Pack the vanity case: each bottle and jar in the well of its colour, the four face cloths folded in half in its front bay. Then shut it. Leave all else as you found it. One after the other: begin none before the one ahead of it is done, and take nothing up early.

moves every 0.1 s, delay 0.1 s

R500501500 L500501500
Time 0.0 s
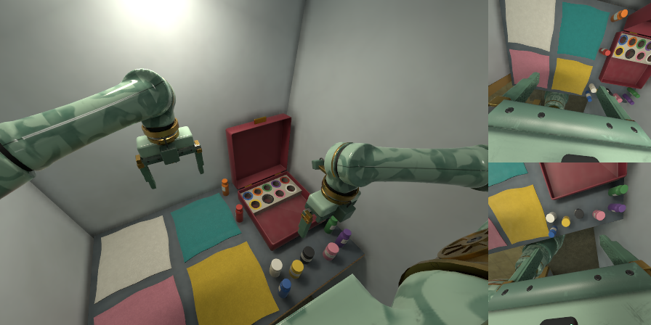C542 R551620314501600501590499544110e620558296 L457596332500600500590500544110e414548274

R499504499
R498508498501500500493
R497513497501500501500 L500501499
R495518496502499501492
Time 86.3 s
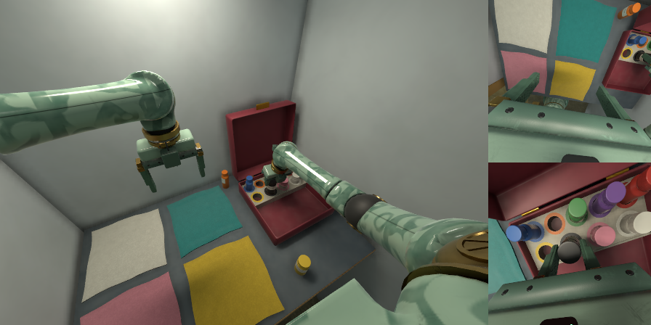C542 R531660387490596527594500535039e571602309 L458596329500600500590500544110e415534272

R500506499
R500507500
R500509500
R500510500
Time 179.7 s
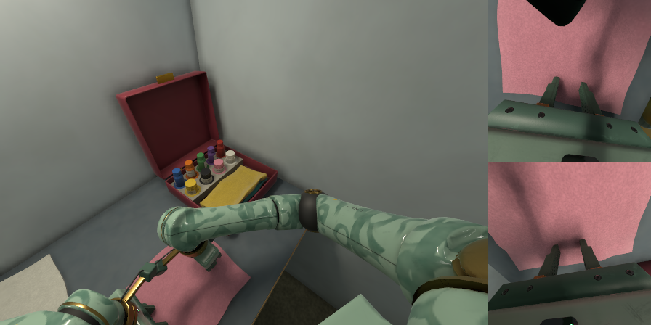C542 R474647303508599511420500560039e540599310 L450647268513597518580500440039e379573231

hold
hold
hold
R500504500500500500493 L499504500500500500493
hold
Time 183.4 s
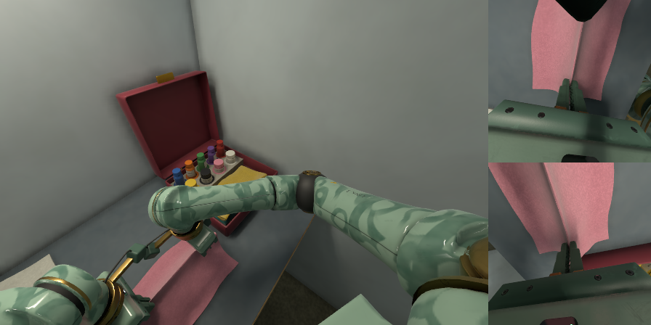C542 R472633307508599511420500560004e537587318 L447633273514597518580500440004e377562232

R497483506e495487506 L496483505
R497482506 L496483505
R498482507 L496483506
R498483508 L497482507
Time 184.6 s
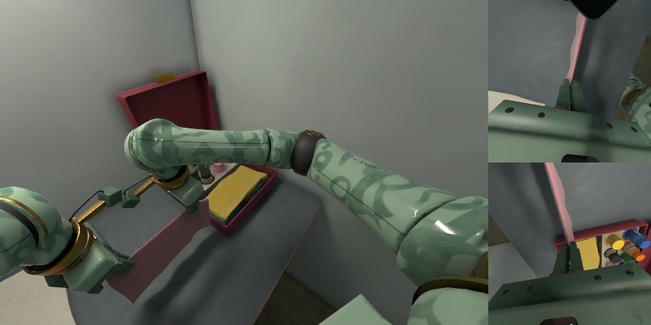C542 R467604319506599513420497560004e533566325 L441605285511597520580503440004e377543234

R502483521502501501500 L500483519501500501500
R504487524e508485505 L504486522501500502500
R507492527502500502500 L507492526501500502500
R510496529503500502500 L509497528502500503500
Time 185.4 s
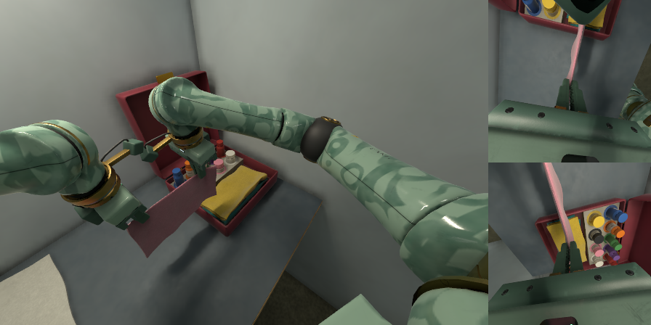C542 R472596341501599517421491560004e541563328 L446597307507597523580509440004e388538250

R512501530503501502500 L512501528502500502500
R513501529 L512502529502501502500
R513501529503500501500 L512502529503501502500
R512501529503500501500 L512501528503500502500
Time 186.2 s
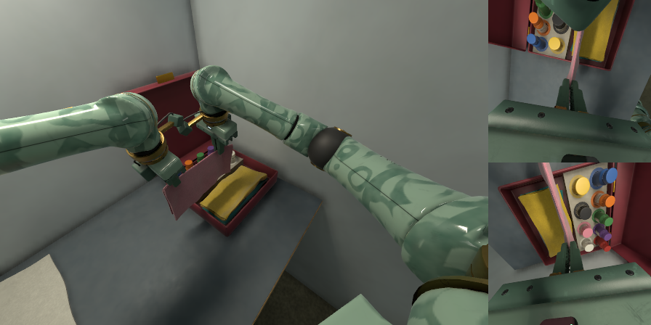C542 R483597366498598521421485560004e546569327 L457597332503596527579515440004e407540266

R512501529503501502500 L512502528503500502500
R512501529 L512501528503500502500
R511500526503500502500 L510501525503500502500
R509500522504500502500 L509502522503500503500
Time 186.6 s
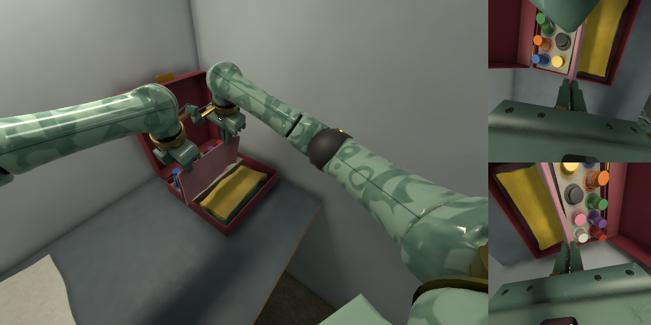C542 R488597380495597524422482560004e546568327 L462597346501595530578518440004e418542272

R507502518 L507503518
R505503515502500501500e497502499 L505504514
R504506512e497505498 L503507511501500501500
R503510509502500501500 L502510509502500502500
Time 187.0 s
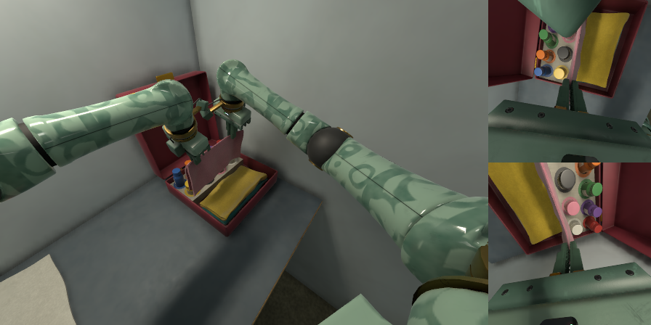C542 R491598386494596526422479559004e545569327 L464598352499595531578520440004e426544275

R502512506 L501513506
R500513503502501502500 L500514503501500502500
R499513501 L499514501501500502500
R499511501501500501500 L499512500
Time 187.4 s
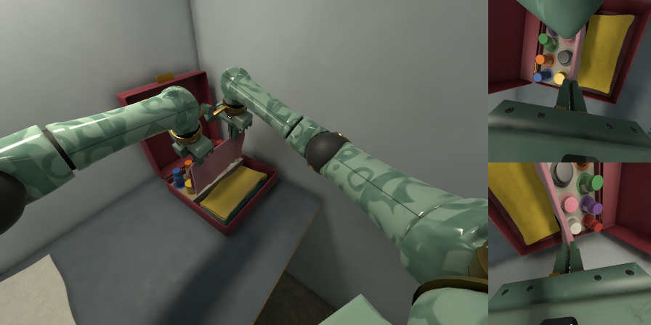C542 R491603389492596528423477559004e546572326 L465602355497595533577523441004e429547276

R500507500 L499508499501500501500
hold
hold
hold
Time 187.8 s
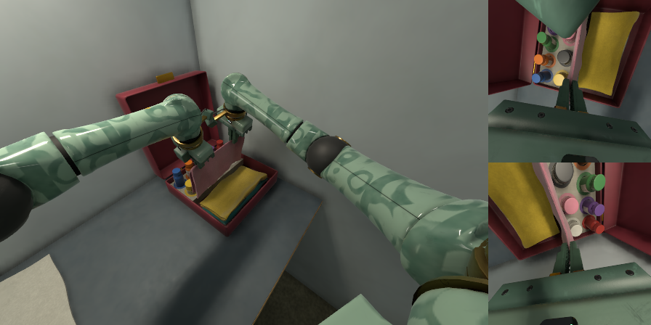C542 R491605389492596528423476559004e546573326 L465605355497594533577524441004e428548276

R500500500
hold
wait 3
R501504499 L501505498
R503509497 L503510497
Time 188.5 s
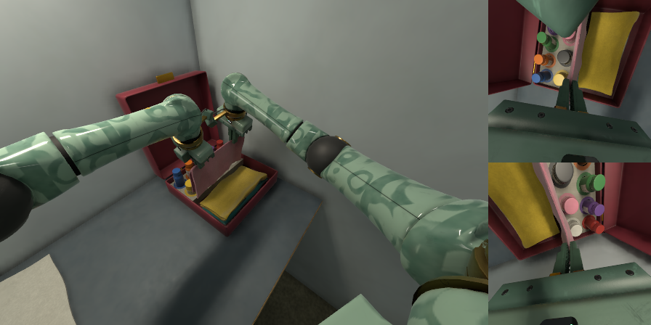C542 R491606389492596528423476559004e546573326 L465605355497594533577524441004e428549276

R505512496 L504513496
R506513496 L505514495
R507513495 L506513494
R508512494 L507512494
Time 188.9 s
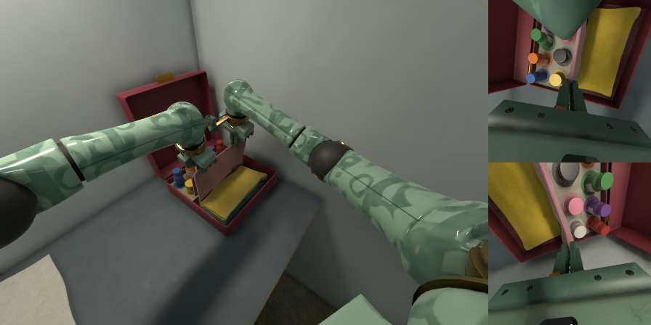C542 R493610388492596528423476559004e550577325 L467610353496594533577524441004e429551276

R508511493501500501500 L508511493501500501500
R509511493 L509511492
R509510492501500501500 L509510492
R510510492 L509510492500500501500
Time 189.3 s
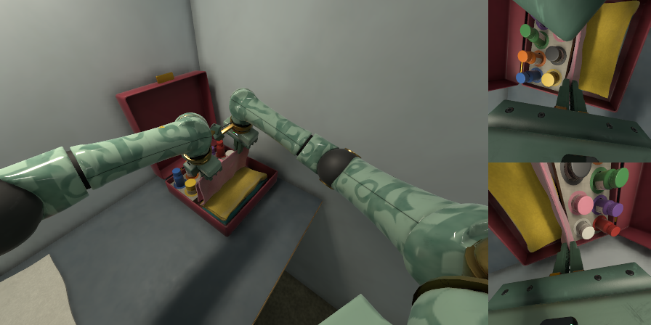C542 R496615385491595529423475559004e556581323 L470615351496594534577525441004e429553276

R510510493500500501500 L509510492
R509511493 L509511492
R509512492 L508512492
R509512493 L508512492
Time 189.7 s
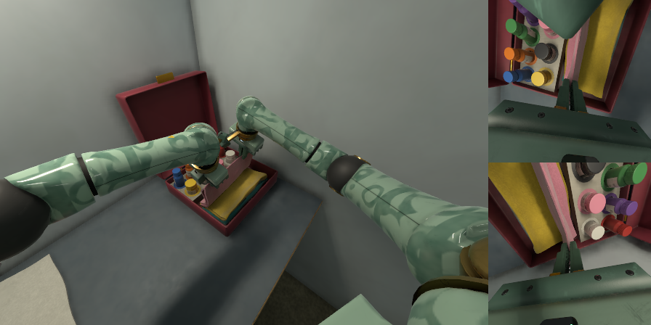C542 R500619382490595529423474559004e561584321 L474619348495594534577525441004e430555276

R509512493 L509512492
R510512493 L509512493
R510512493 L509512493
R509512493 L509512492
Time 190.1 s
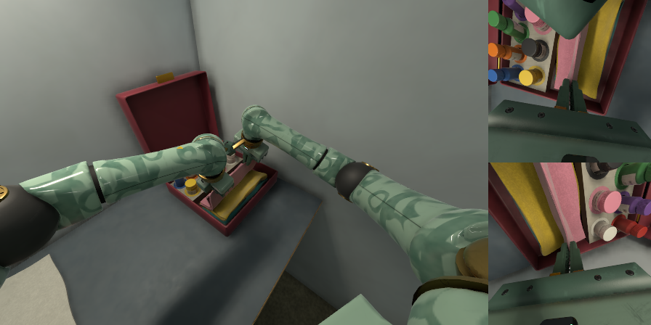C542 R504624379490595529423474559004e567587319 L478624345495594534577525441004e432558276

R509512493 L508512492
R508512493 L508512493
R508512494 L508511493
R508512494 L508511493
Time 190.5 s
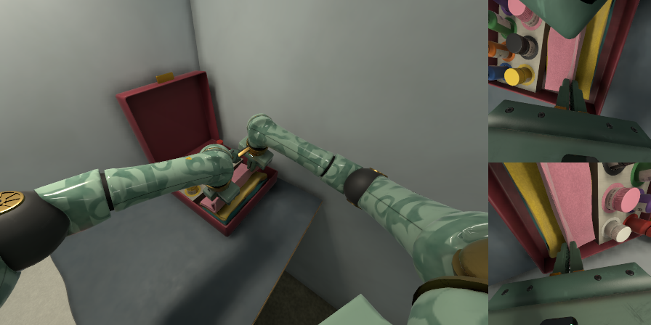C542 R508629376491595529423474559004e571590317 L482629342495594534577525441004e433560276

R508510494 L507510494
R507509494 L506509494e504500501
R506509495500500500500 L506509494500500500500
R507509495499500499500 L506508494
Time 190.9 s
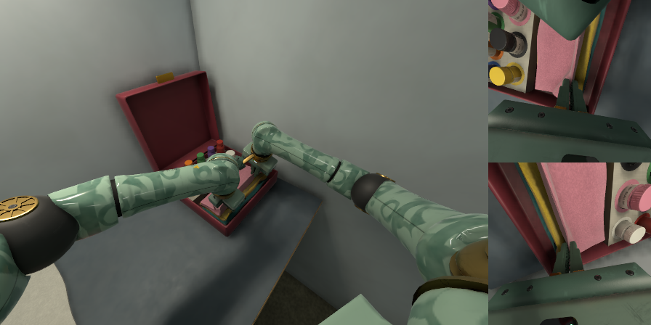C542 R512633373491595529423475559004e575591315 L485634339495594534577525441004e435562276

R507508495 L506508495499500499500
R506507496 L505508495
R503505497 L503505496
R501502499
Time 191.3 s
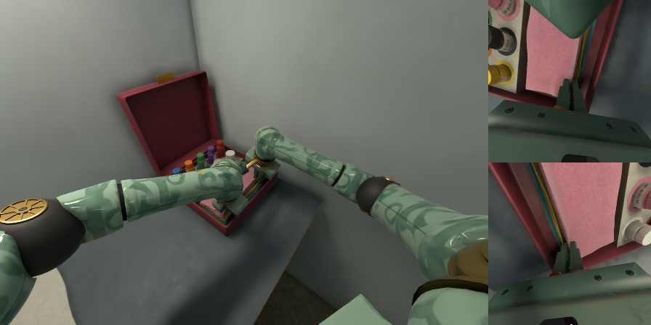C542 R514636372491596528423476559004e577592314 L487636338496594533577524441004e436563276

hold
hold
R500501500500500500516 L500501500500500500516
hold
hold
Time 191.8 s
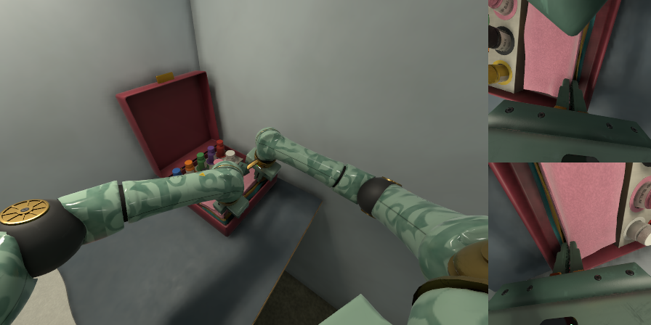C542 R514636371491596528423476559020e577592314 L488636338497594533577524441018e436564276

hold
R500498499 L500498499
R500494500 L500493499
R500489500500500499503 L500489499500500500503
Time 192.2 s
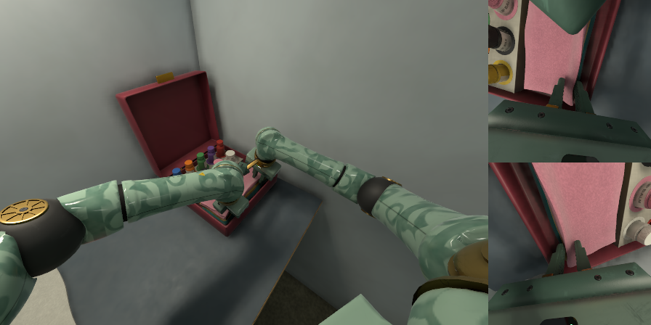C542 R514635372491596528423476559020e577592314 L487635337496594533577524441020e436562276

R499486499 L499487499499500499500
R497485497499500498505 L497486498499500499504
R495486496498500498500 L495485497498500498500
R493485494496500497508 L493485494497500497508
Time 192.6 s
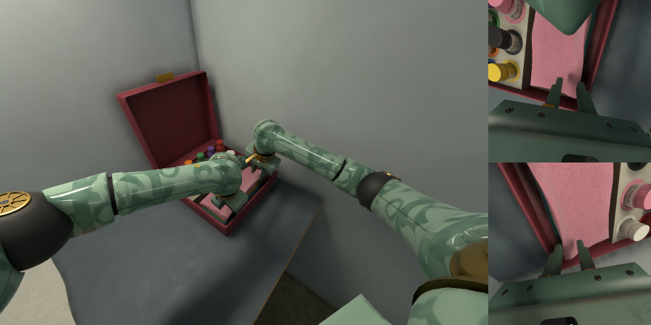C542 R513628371494596527422478559028e575589316 L486628337498595532578521441027e433559276

R490482492495500496500 L490482491495500495500
R488481490494500495506 L488481490495500494507
R488481490494500495500 L488482490495500495500
R490484491495500496503 L489485492496500496503
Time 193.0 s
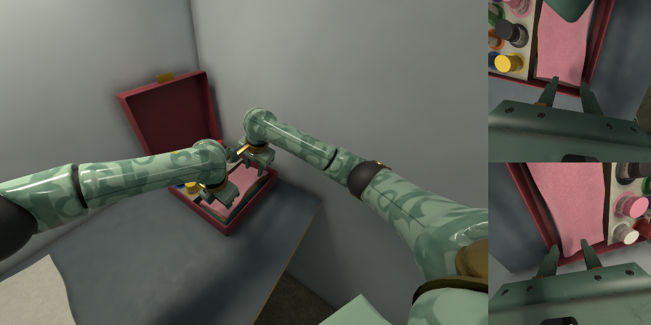C542 R508620367500598519421488560042e569583321 L482620333505597525579511440042e424555274

R493489494497500497500 L492489494497500497500
R496494496498499498500 L496494496
L499498498498500499500
L500500499499500500500
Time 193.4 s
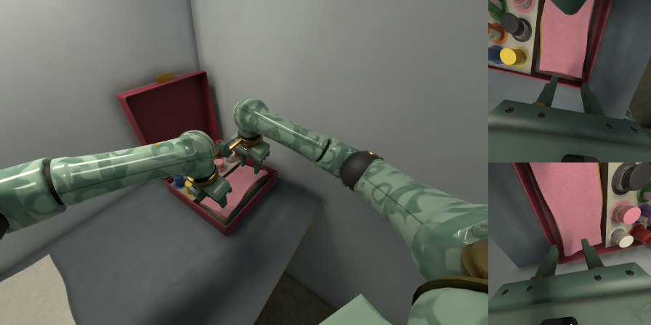C542 R506617365503599516420493560045e566580323 L480617331509597522579507439045e420553273

R500501500
L500501500
L498501499
L494502496499500500500
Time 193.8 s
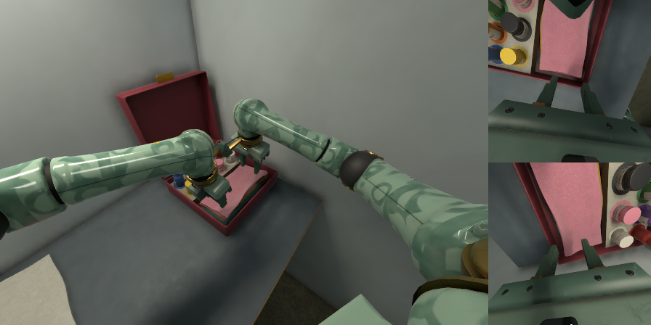C542 R506617365503599515420493560045e566580323 L479617331508597522579507439045e420553273

L488503493497500501506
L482503489496500502500
L475504486496500503507
L469505482494501503500
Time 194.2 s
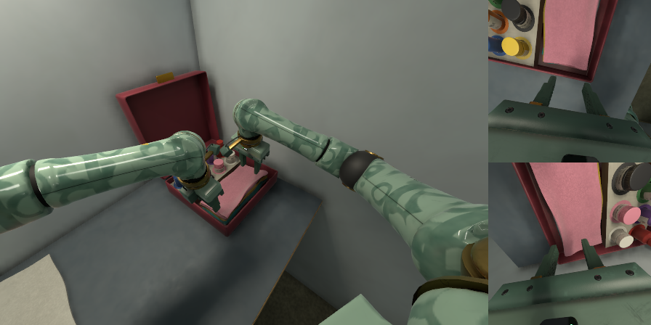C542 R506617365503599515421493560045e566580323 L472618327506598517579506439058e414552271

L464506480493501504508
L462506478492501504500
L460506478492501504508
L459506478492501505500
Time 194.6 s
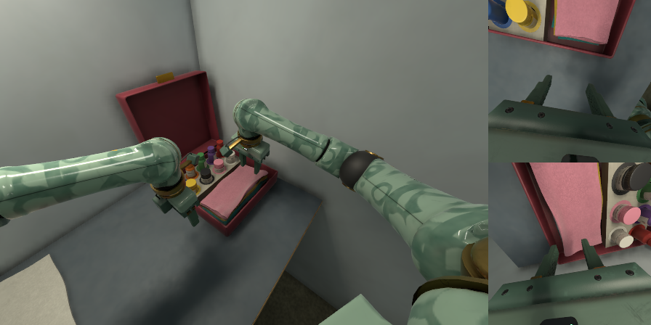C542 R506617365503599515421493560045e566580323 L453620316500600505577503437074e404551265

L459506477492500505508
L460506477492500505500
L459507477492501505508
L459508477491501505500
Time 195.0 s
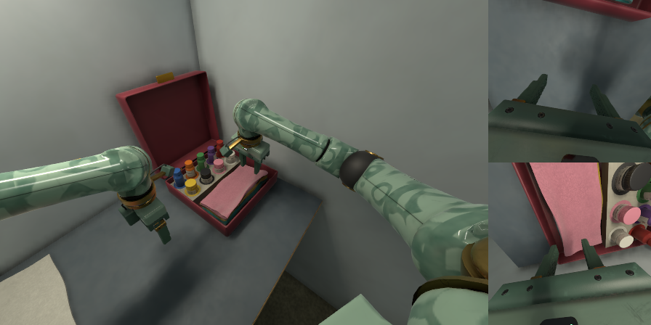C542 R506617365503599515420493560045e566580323 L438622307494600496577502436090e395550258

L460509477491500505504
L460510477492500506500
L460512478492500507503
L460513478492500507500
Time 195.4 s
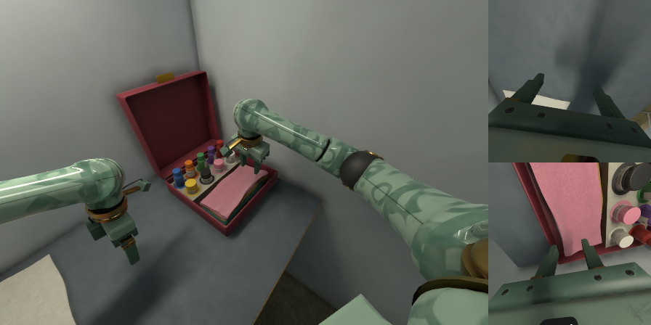C542 R506617365503599515420493560045e566580323 L420626298486598483577500436097e388550252

L461514478492500507504
L461514478492500507500
L461513478492500507504
L462513478492500507500
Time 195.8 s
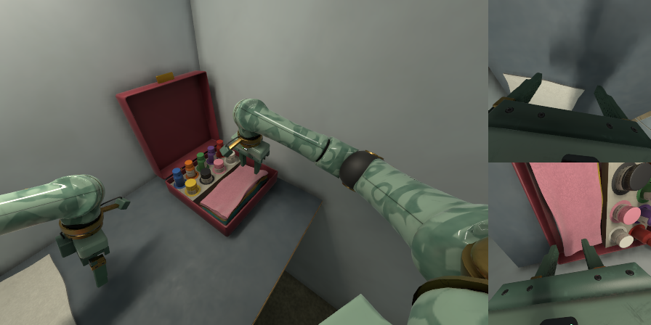C542 R506617365503599515420493560045e566580323 L403632288477593472577500436105e384552246

L464513479492500507503
L467511481493500507500
L474509485494500506500
L482507489495500504500
